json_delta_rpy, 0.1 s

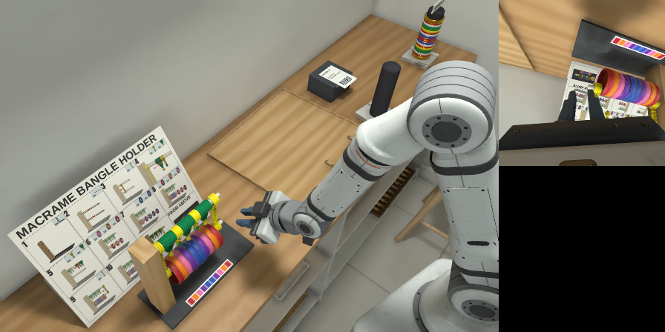R 496 242 160, 70 31 -64, -55 81 -21, 19. Base. Camera 15 547 1015, 54 -36 -76, -56 -83 0

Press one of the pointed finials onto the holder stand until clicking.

{"arm": {"position": {"x": 2.2, "y": -9.0, "z": -3.9}, "rotation": {"roll": -2.6, "pitch": 2.1, "yaw": 1.4}}}
